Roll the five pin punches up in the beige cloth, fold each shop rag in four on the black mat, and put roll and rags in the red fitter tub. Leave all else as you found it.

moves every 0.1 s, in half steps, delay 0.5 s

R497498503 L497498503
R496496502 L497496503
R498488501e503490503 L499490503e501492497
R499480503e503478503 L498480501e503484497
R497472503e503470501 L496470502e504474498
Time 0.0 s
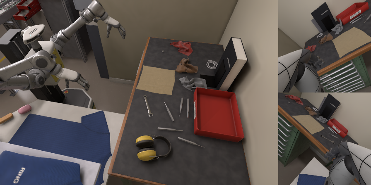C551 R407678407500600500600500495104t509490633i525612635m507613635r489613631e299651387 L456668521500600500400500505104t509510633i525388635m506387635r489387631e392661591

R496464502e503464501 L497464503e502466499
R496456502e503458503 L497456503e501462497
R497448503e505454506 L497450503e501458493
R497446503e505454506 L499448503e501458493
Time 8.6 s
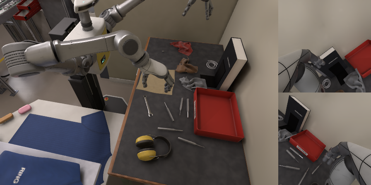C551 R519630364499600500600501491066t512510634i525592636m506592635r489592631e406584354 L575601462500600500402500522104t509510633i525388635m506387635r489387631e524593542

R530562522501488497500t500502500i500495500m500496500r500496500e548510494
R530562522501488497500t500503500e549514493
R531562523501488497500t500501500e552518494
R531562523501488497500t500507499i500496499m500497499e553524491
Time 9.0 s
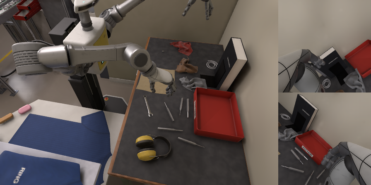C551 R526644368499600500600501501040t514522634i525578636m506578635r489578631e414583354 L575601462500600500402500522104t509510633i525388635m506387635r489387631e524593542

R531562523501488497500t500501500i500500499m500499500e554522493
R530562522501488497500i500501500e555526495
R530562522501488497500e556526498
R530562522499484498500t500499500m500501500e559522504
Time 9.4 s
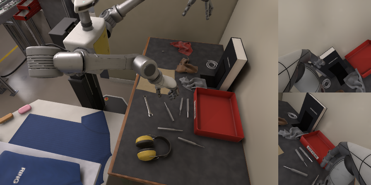C551 R534660373499600500599501512031t515527634i525574636m506574635r489574631e424586353 L575601462500600500402500522104t509510633i525388635m507387635r489387631e524593542

R527562521499484498500
R526564519501490497500
R523568516e555524510
R517568514e549536502
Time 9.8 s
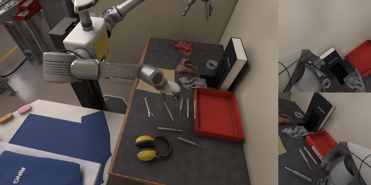C551 R540672377499600500598501520029t515528634i525574635m506573635r489574631e435591352 L575601462500600500402500522104t509510633i525388635m506387635r489387631e524593542

R514568511e543540498
R509560509e537540494
R505550506e529540491
R504538505e519538489
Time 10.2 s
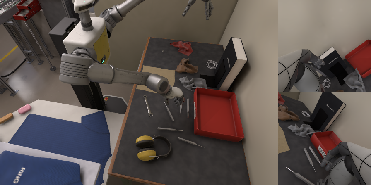C551 R546687381500600500596500527030t515527634i525574635m506574635r489574631e446595354 L575601462500600500402500522104t509510633i525388635m506387635r489387631e524593542

R502526504e514532492
R499512503e509518496
Re507506501
R499496503500500500500
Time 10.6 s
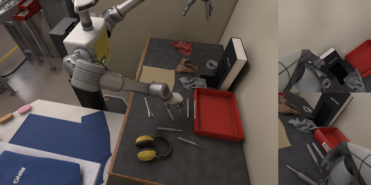C551 R549701382500600500596500527030t515527634i525574635m506574635r489574631e453603353 L575601462500600500402500522104t509510633i525388635m506387635r489387631e524593542

hold
hold
hold
R497498503
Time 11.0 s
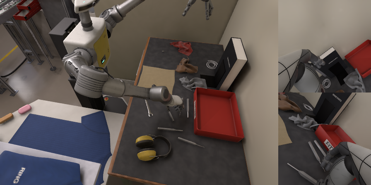C551 R549705383500600500596500527030t515527634i525574635m506574635r489574631e454607351 L575601462500600500402500522104t509510633i525388635m506387635r489387631e524593542

R497492503e503502501
R496480506
R495466509
R493452510
R492436512e489458520
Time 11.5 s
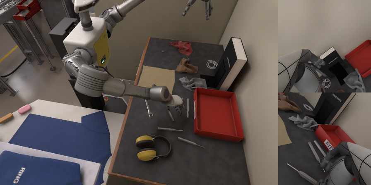C551 R550704383500600500596500527030t515527634i525574635m506574635r489574631e454606352 L575601462500600500402500522104t509510633i525388635m506387635r489387631e524593542

R492422512e482456519
R491414515e480464514
R491412515
R491420515
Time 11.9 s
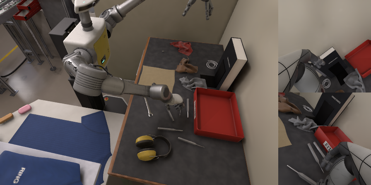C551 R549699383500600500596500527030t515527634i525574635m506574635r489574631e452602353 L575601462500600500402500522104t509510633i525388635m506387635r489387631e524593542

R493430514
R496444511
R497458508
R496474506
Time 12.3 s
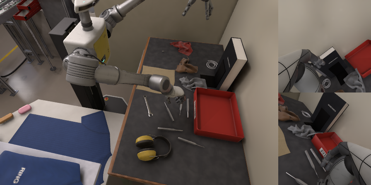C551 R548683385501600500596499527030t515527634i525574635m506574635r489574631e446594355 L575601462500600500402500522104t509510633i525388635m506387635r489387631e524593542

R497488503
hold
hold
hold
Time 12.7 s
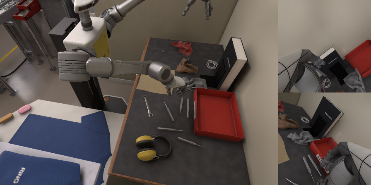C551 R547669387500600500596500527030t515527634i525574635m506574635r489574631e442591355 L575601462500600500402500522104t509510633i525388635m506387635r489387631e524593542

hold
hold
R495496504
hold
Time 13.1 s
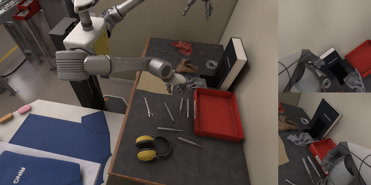C551 R547667388500600500596500527030t515527634i525574635m506574635r489574631e441591355 L575601462500600500402500522104t509510633i525388635m506387635r489387631e524593542

R495496504
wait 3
R497496499
R495492489499504498500 L497498503
R488484475499508498500
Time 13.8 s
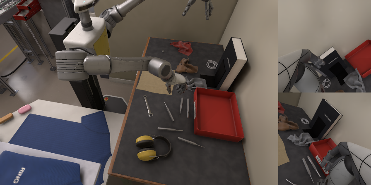C551 R547667388500600500596500527030t515527634i525574635m506574635r489574631e441590355 L575601462500600500402500522104t509510633i525388635m506387635r489387631e524593542

R482474460501510497500e473498490
R476468447502514495500e464496488
R471464436502518495500e456498485
R465464428503520497500e448504482
R460466422506524495500e442510478
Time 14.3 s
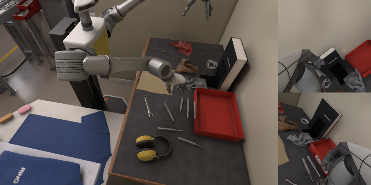C551 R546665385501600500597499524030t515527634i525574635m506574635r489574631e439591354 L575601462500600500402500522104t509510633i525388635m506387635r489387631e524593542

R453468420508526494500e436516474
R446474421513526494500e435526473
R444486426515524495500e436536470
R446498435520524495500e441548468
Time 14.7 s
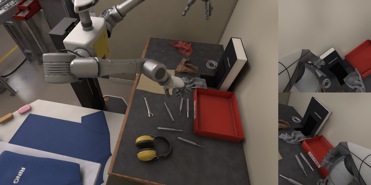C551 R541659373504600501599496514030t515527634i525574635m506574635r489574631e427591350 L575601462500600500402500522104t509510633i525388635m506387635r489387631e524593542

R452512447523522498500e449558466
R458526462528518498500e460570465
R469538477527512501500e472572469
R481546491521506502500e486580469
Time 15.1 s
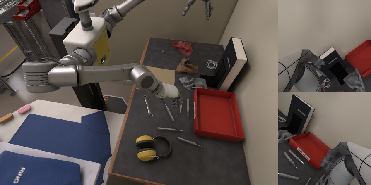C551 R531653356510599509599491495030t515527634i525574635m506574635r489574631e411598343 L575601462500600500402500522104t509510633i525388635m506387635r489387631e524593542

R490554498511498504500e504586470
R503556507502490504500e522588472
R517556519493486503500e543596474
R531554534489482505500e560600477
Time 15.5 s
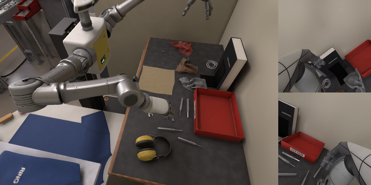C551 R523657346515595526597491478030t515527634i525574635m506574635r489574631e401615334 L575601462500600500402500522104t509510633i525388635m506387635r489387631e524593542

R540548550486478504500e577588485
R548538562486476502500e584578492
R552530571486476502500e592568500
R552522575483476501500e596552507
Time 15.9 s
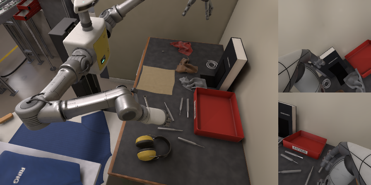C551 R523669345512594533598494481030t515527634i525574635m506574635r489574631e404634328 L575601462500600500402500522104t509510633i525388635m507387635r489387631e524593542

R548514577483478501500e594536512
R544506577482478499500e586526516
R539500570482480499500e581516518
R534496564484482499500e573512520
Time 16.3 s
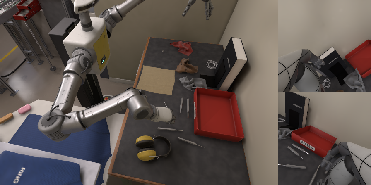C551 R532679356504597525600496498030t515527634i525574635m506574635r489574631e421650326 L575601462500600500402500522104t509510633i525388635m507387635r489387631e524593542

R525494555486484498500e561506518
R519496546488488497500
R513496534492492497500
R507494521495494498500
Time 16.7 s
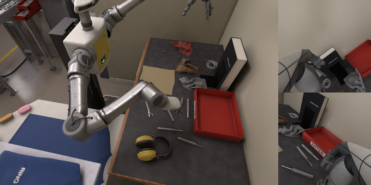C551 R543683371499599512599499515030t515527634i525574635m506574635r489574631e440655329 L575601462500600500402500522104t509510633i525388635m506387635r489387631e524593542

R501496511
R498498505500500500500
hold
hold
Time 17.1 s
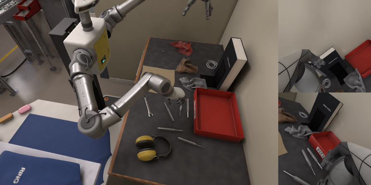C551 R548683381500600501597500526030t515527634i525574635m506574635r489574631e450656332 L575601462500600500402500521104t509510633i525388635m506387635r489387631e524593542

R499508503
R498522501
R496536502
R496546502
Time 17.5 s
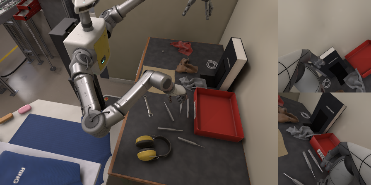C551 R549682383500600500596500527030t515527634i525574635m506574635r489574631e451656333 L575601462500600500402500522104t509510633i525388635m506387635r489387631e524593542

R497562503
R499572503
R498576501500502500500
R496576502
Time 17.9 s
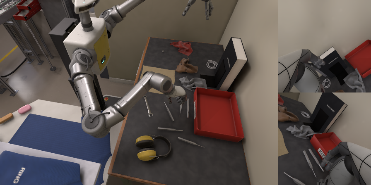C551 R549687383500600500596500527030t515527634i525574635m506574635r489574631e450659333 L575601462500600500402500522104t509510633i525388635m506387635r489387631e524593542

R496566502
R496552502
R496540502
R497528503
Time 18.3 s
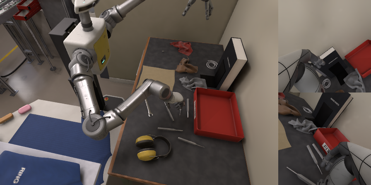C551 R549702383500600500596500527030t515527634i525574635m506574635r489574631e448667333 L575601462500600500402500522104t509510633i525388635m506387635r489387631e524593542

R499512503
hold
R498498501
hold
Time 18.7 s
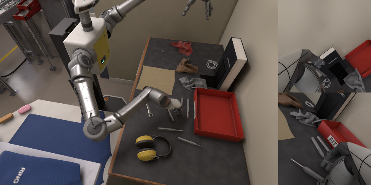C551 R549715383500600500596500527030t515527634i525574635m506574635r489574631e447674334 L575601462500600500402500522104t509510633i525388635m506387635r489387631e524593542

hold
hold
hold
R499496503
hold
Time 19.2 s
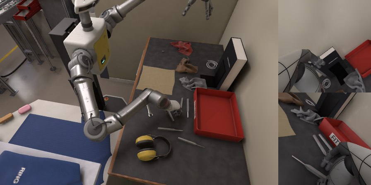C551 R549717383500600500596500527030t515527634i525574635m506574635r489574631e446675334 L575601462500600500402500522104t509510633i525388635m506387635r489387631e524593542

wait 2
R499500503
R499502503
R498502501
R498502501
R499502503
R497504503
R497504503
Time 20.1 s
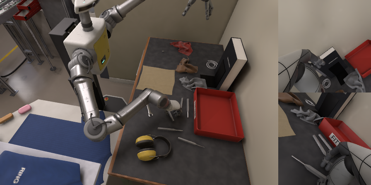C551 R549717383500600500596500527030t515527634i525574635m506574635r489574631e447675335 L575601462500600500402500522104t509510633i525388635m506387635r489387631e524593542

R499502503
R499502503
R499502503
R497504503
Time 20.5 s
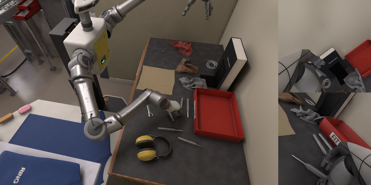C551 R549718383500600500596500527030t515527634i525574635m506574635r489574631e446676335 L575601462500600500402500522104t509510633i525388635m506387635r489387631e524593542

R497508503
R499498503
hold
hold
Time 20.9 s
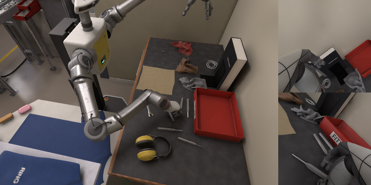C551 R549719383500600500596500527030t515527634i525574635m506574635r489574631e446676335 L575601462500600500402500522104t509510633i525388635m506387635r489387631e524593542

hold
hold
hold
Ri500499500m500499500r500499500
Rt501504500i500496500m500496500r500495500
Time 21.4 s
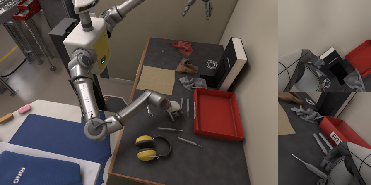C551 R549719383500600500596500527030t515527634i525573635m506574635r489574631e446676335 L575601462500600500402500522104t509510633i525388635m506387635r489387631e524593542

Ri500495500m500495500
Ri500495500m500495500r500495500
Rt500503500i500495500m500495500r500495500
Rt500503501i500495500m500495500r500495500
Ri500495500m500495500r500495500
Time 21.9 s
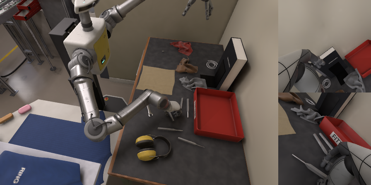C551 R549719383500600500596500527026t515529634i525572635m506572635r489571631e446676335 L575601462500600500402500522104t509510633i525388635m506387635r489387631e524593542

Rt501504500i500494500m500495500r500495500
Rt501506500i500494500m500495500r500495500
Rt501506500i500494500m500495500r500495500
Rt500501500m500499500r500495500
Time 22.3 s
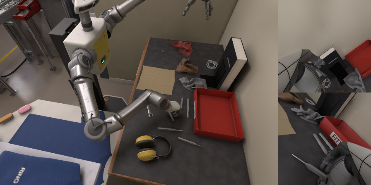C551 R549719383500600500596500527018t516532634i525567636m506566635r489566631e446676335 L575601462500600500402500522104t509510633i525388635m506387635r489387631e524593542

Rt501507498i499496499m500499499r500496500
Rt501508497i499496498m500498498
R496500502t501511497i499495498m500496499
Rt501510497r500498499
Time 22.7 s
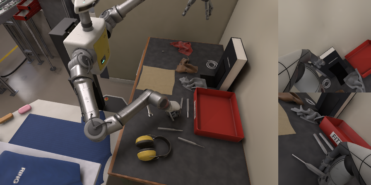C551 R549718383500600500596500527009t516535635i525561636m506561636r489560632e446676335 L575601462500600500402500522104t509510633i525388635m506387635r489387631e524593542

Rt501510497
hold
hold
R499496503
R499492503
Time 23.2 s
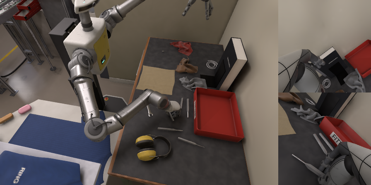C551 R549718383500600500596500527007t516536634i525560636m507560636r489557632e446676335 L575601462500600500402500522104t509510633i525388635m507387635r489387631e524593542

R498486501t501509498i499495498
R496480502
R497474503t500505499m500498499
R499470503t500503499i500498499
R499470503t500504499i500497500
R499476503t499497502i501501501m500499501
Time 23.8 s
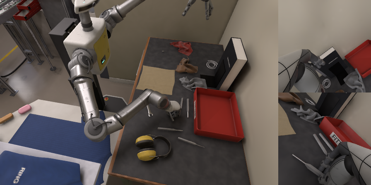C551 R549717383500600500596500527002t517540633i525558635m507559635r489556631e446675335 L575601462500600500402500522104t509510633i525388635m506387635r489387631e524593542

Rt500500502i500499501m500498501
Rt500501501
Rt500502500i500499500m500499500
R499498503499500498500t500500499i500501500m500502500r500501500
